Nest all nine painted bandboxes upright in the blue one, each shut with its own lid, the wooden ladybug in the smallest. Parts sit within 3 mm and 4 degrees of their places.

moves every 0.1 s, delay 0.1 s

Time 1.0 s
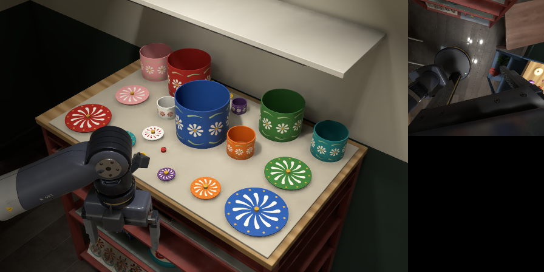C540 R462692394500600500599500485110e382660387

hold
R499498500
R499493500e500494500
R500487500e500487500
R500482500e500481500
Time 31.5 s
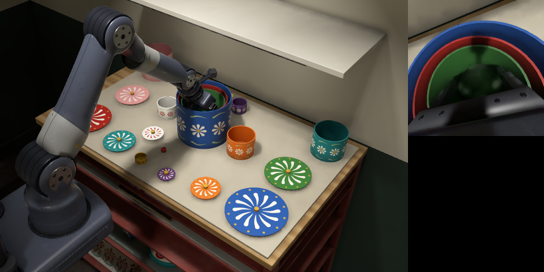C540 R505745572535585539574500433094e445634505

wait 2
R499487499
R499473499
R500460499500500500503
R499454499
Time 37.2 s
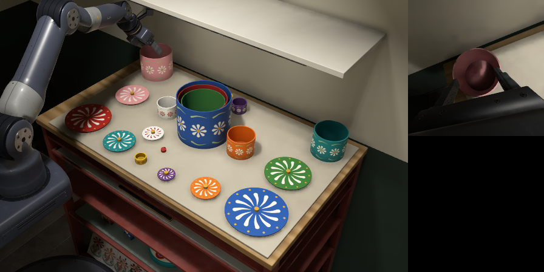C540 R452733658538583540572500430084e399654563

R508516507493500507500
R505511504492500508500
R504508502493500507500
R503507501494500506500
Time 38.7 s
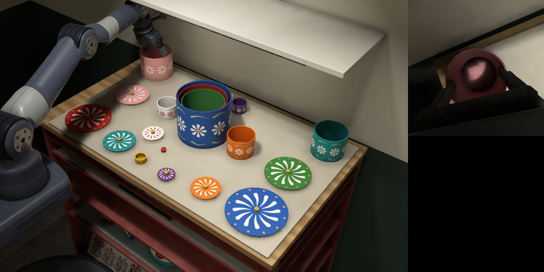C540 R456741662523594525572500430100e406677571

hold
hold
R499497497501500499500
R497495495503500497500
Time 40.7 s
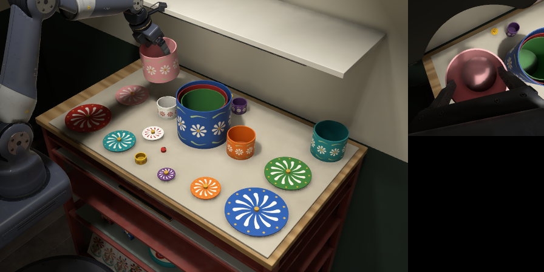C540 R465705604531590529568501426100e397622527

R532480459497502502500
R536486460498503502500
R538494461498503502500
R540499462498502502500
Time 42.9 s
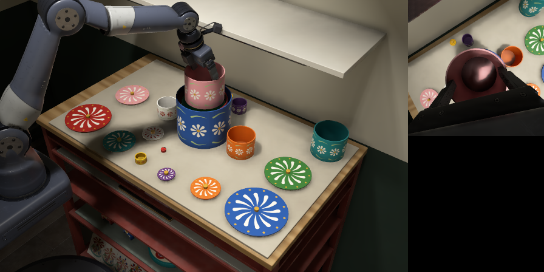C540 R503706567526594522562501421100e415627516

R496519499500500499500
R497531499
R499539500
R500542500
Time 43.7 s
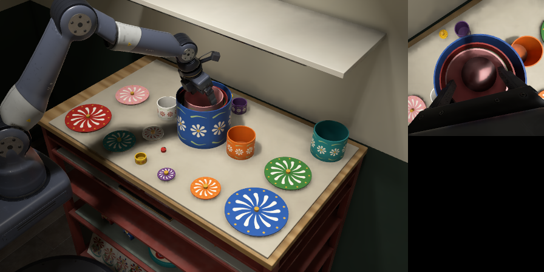C540 R502733567527594521562500421100e423634521

R499513499
R499506499
hold
hold
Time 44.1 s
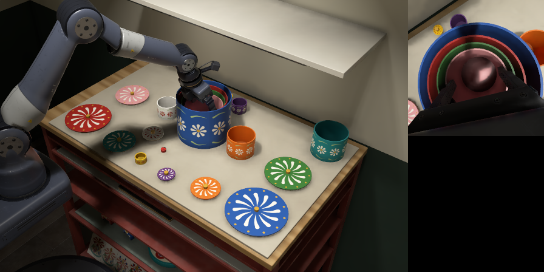C540 R502738567527594521562500421100e424635521

R499499499500500500490
R499499499500500500490
R499499500500500499496
hold
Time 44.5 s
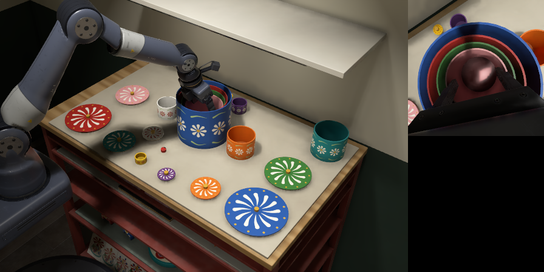C540 R502738567527594521562500421091e424635521

hold
R500499499
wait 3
R499489499
R500477499
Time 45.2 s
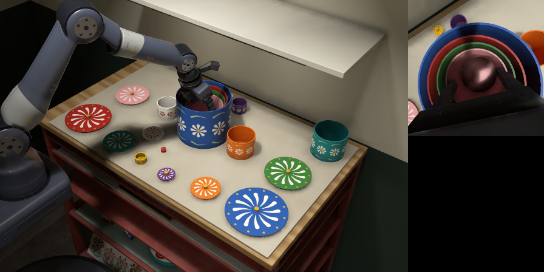C540 R502738567528594521562500421091e424635521

R503466496
R507462492
R512465489
R515472487
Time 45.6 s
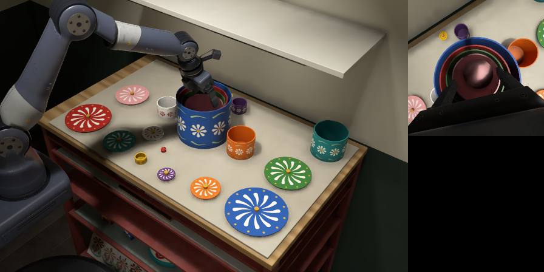C540 R504724565528594521562500421091e420631517

R513479488
R509485491
R504492495
hold
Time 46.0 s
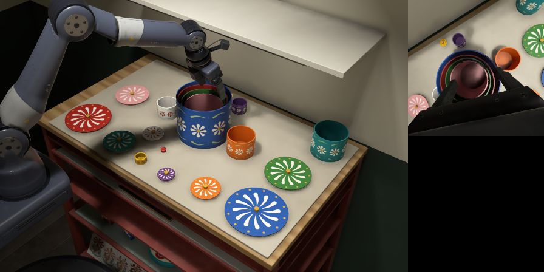C540 R509716561528594521562500421091e421631515

hold
hold
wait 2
B500495500
B500486500
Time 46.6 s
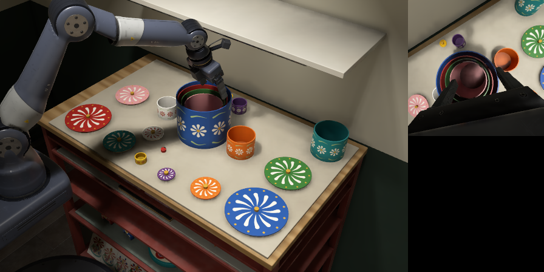C540 R509716561528594521562500421091e421631515

B500476500
B500467500
B500459500
B500452500
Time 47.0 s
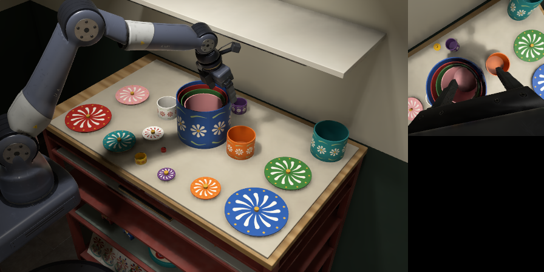C540 R518716554528594521562500421091e428631509

B499445500
B499439500
B500436500
B500433500
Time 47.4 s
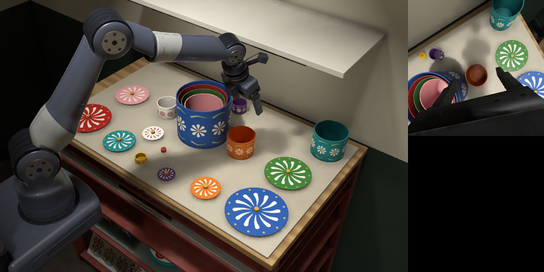C540 R537716538528594521562500421091e446631494

R500499500 B500431500
B500432500
B500433500
B499435500
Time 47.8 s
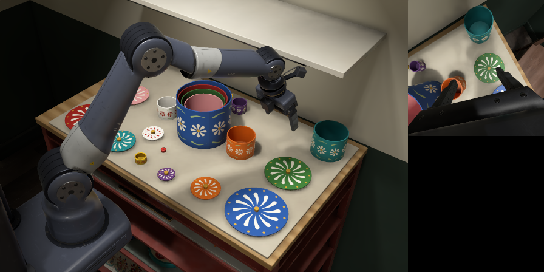C540 R564716517528594521562500421091e475631471

B499440500
B500446500
B500453500
B500459500
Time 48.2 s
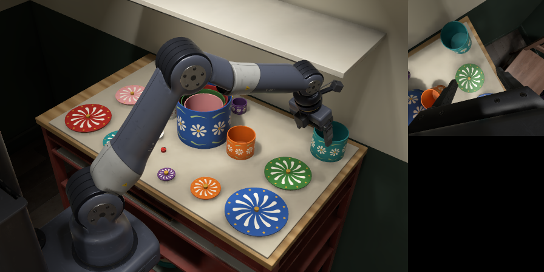C540 R580716503528594522562500421091e489631459

B500468500
B500478500
B500487500
hold
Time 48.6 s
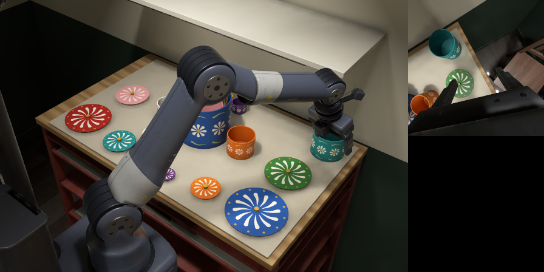C540 R590716495528594522562500421091e502631450

hold
hold
hold
hold
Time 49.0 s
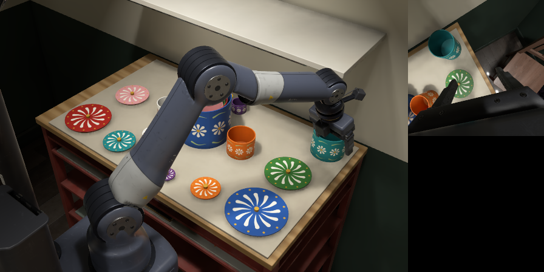C540 R590716495528594521562500421091e502631449

R500504510502499498500
R500508522503497497500
R501513534505496495500
R503516541506496494488
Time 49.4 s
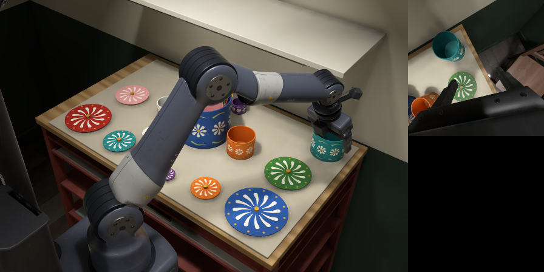C540 R591719504531591526564500424091e503633453

R504519546506495494500
R505520548506495493476
R506519546506496494500
R508519542505496495493
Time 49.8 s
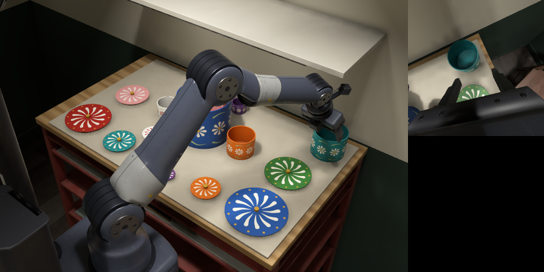C540 R593728524537586536569500428067e507641462

R510517533503497497500
R509515525502498498500
R508511517
R506508511
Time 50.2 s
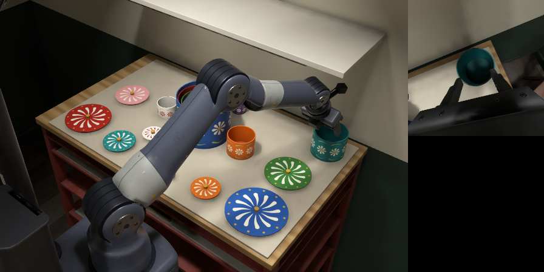C540 R597734535538583540572500430066e511648468

R504504506
R501502502
hold
hold
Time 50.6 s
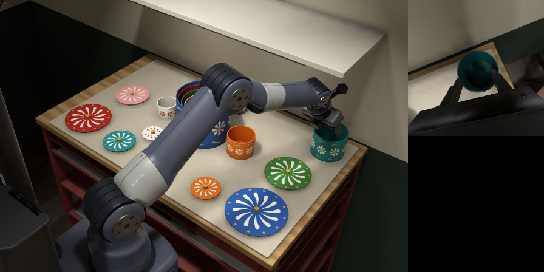C540 R598736538538583540572500430066e513652470

R500499499
hold
R501501500
R506507502498500502500
R510514505496500504500
R509515505494500506500
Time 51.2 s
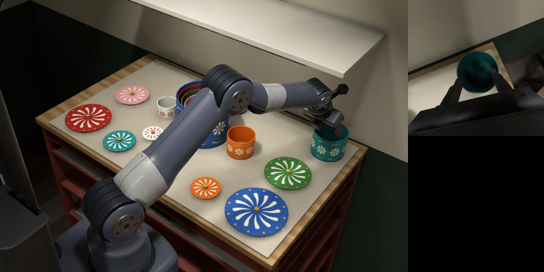C540 R601739539537585538572500430066e515658472

R506511504492500507500
R504508503492500507500
R502508502494501506500
R501506501496500504500
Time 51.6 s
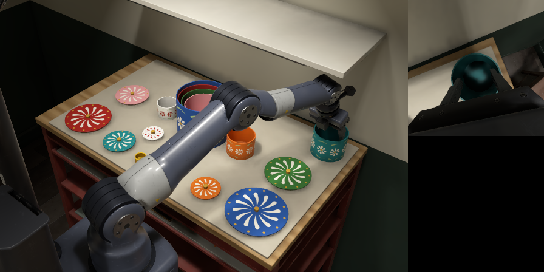C540 R603744541528591530572500430066e519669475

R500503500497500503518
R500501500
hold
R499499500500500500500
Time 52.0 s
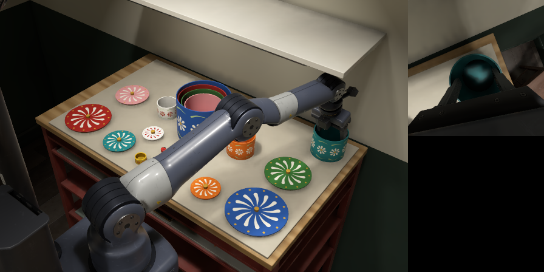C540 R604746541524594525571500430081e521678477

R499499499
hold
hold
R492492499501499499500
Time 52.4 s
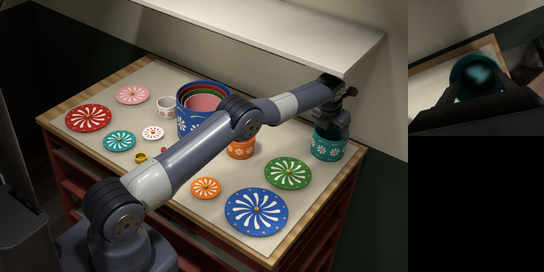C540 R604746541524594525571500430081e521678477

R484485498503498498500
R472483498505498497500
R463487497506497496500
R456484497506496496500
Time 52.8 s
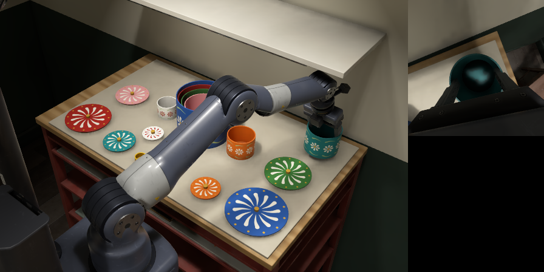C540 R595741541526592530573501432081e517664475

R452481497504496497500
R451478499503496499500
R453475501502495500500
R454472502502495501500
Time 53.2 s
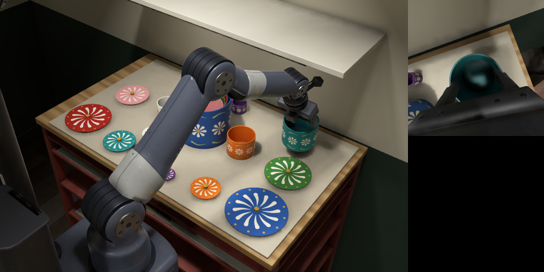C540 R573731540528588538578503437081e500639469

R456470504501495501500
R458468505500495502500
R459467505499496502500
R458467506499496503500
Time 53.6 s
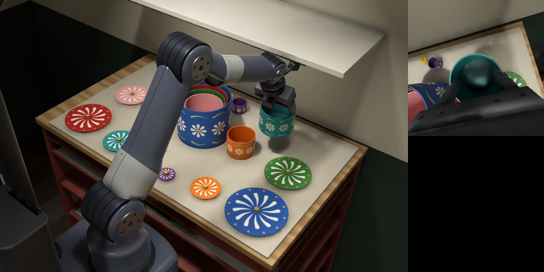C540 R557719543524588541582504442081e490631465

R457468507500496503500
R456470509499496502500
R456474511498497501500
R455481516498497501500
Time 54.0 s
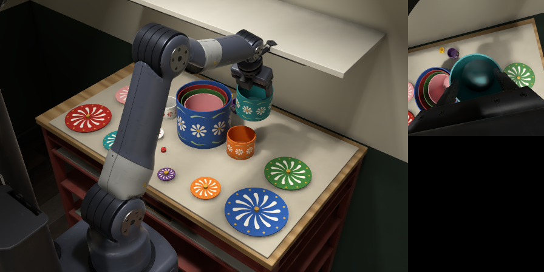C540 R536705547519590540585506447081e476622460

R454487520497497501500
R455495523496497501500
R457500525496497500500
R460507525496498500500
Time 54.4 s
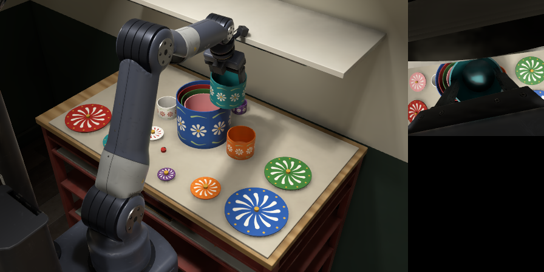C540 R516702557517592536587503451081e470622464

R464511524496498500500
R471516519497498500500
R478518514498499500500
R486516509
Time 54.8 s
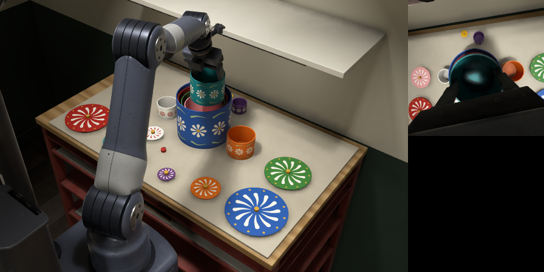C540 R503709566516593531588501453081e467626472

R492514505499500500500
R497509501
R499504499
R500500498
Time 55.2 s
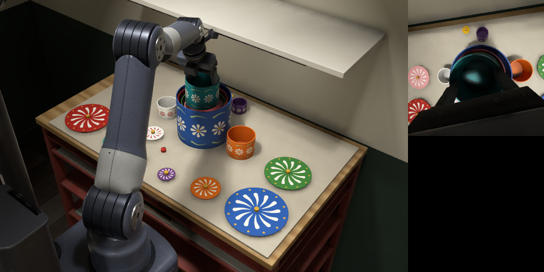C540 R501713568516594530588500453081e466627475

hold
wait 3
R501499498
hold
hold
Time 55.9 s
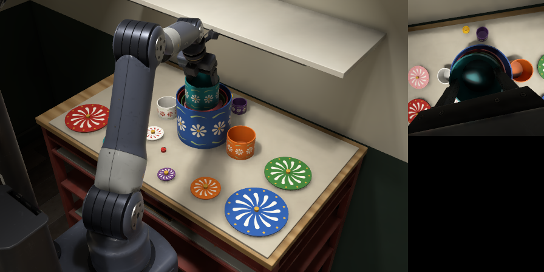C540 R501714568516594531588500453081e466627475

hold
R502507498
R504517498500500499500
R504528499
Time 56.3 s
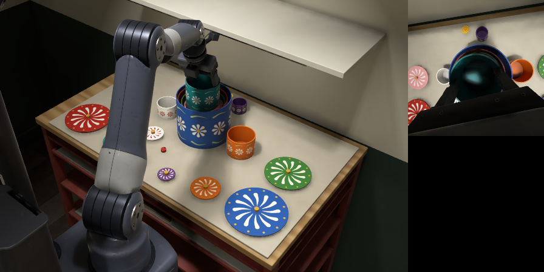C540 R501716568517594530588500453081e467627475

R502534499
R500536499
R500535499
R500531499
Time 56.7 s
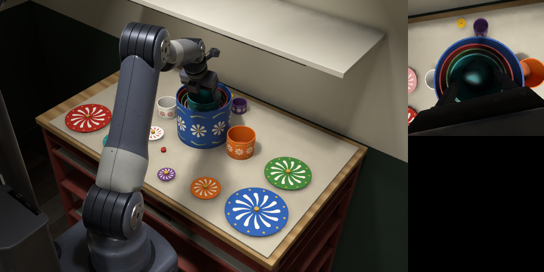C540 R502731568517594530588499452081e468631480

R500525498
R500517498
R500511499
R500505499
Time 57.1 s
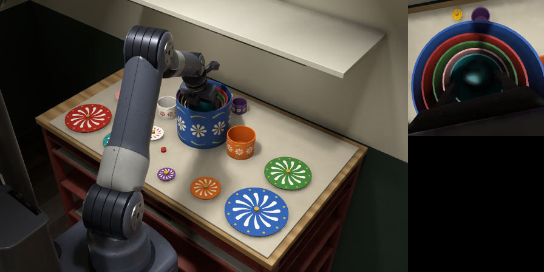C540 R502741568517594530588499452081e470636485

hold
hold
R500500498500500500490
R500500498500500500490
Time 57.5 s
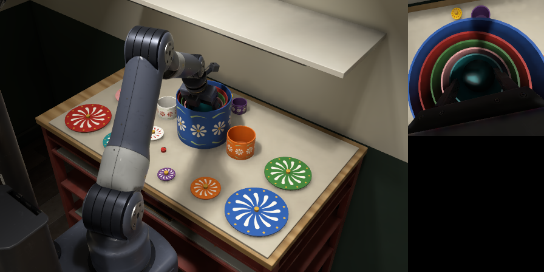C540 R502742568517594530588499452076e470636485

R500500499500500500497
hold
hold
hold
R500488499
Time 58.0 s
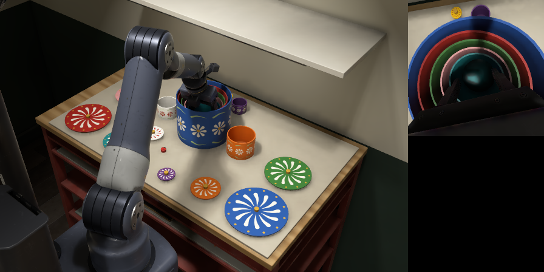C540 R502742568517594530588499452073e470636485

R501476498
R504466495
R508461491498500501500
R517462483497499502500
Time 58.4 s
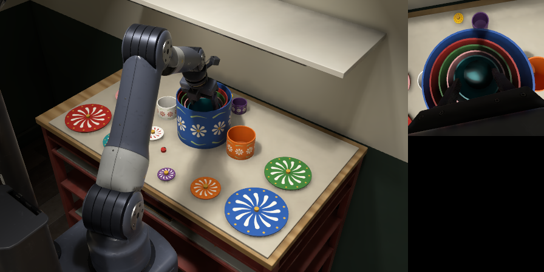C540 R503731567517594530588499453073e469631480

R526467476496499503490
R534477470494499504500
R537487468494499504485
R537499467494499504500
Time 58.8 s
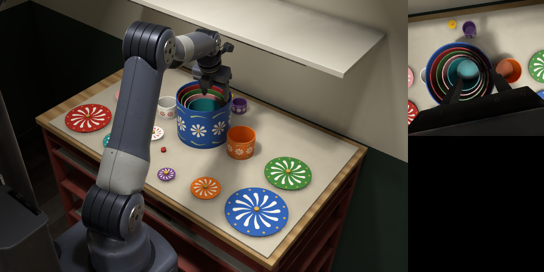C540 R515719556512596524589500454059e474628473

R535509468494500504496
R529521474495500503500
R522530481496499502500
R513532488497499501500
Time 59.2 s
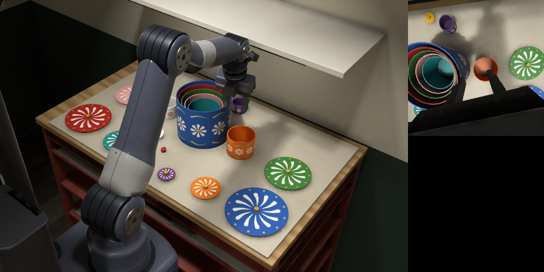C540 R529725544507598516589501455051e483631472

R507530493498500500500
R503523496498500500500
R501515497499500500500
R500508498
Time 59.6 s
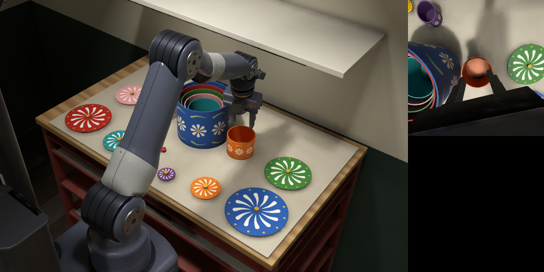C540 R532737542506599513589501455051e486635476

R500503499
hold
hold
hold
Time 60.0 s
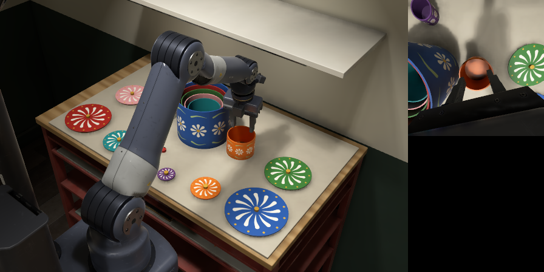C540 R532739542506599513589501455051e486635476

hold
hold
R499500499
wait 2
R499499499
hold
R500500499
R500508499
R499517499
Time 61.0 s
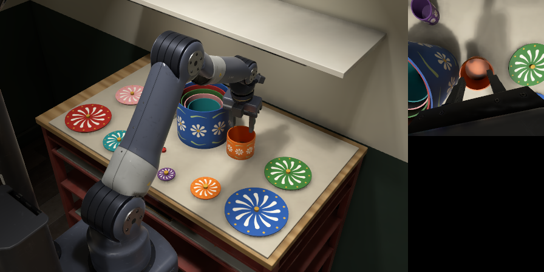C540 R532739542506599513589501455051e487636477

R499520499
R499517499
R499514499
R500510499501500500515
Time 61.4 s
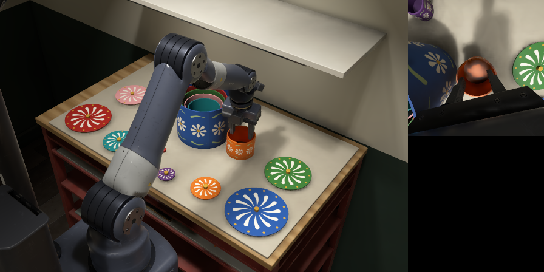C540 R531748542506599513589501455051e488639479

R500504499
hold
hold
hold
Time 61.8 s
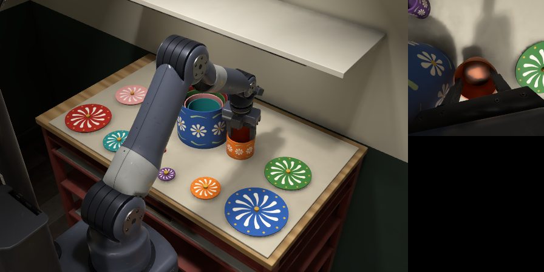C540 R531750542506599513589501455064e489639479

hold
R500489499
R500477498
R501464497
R502457496500501500500
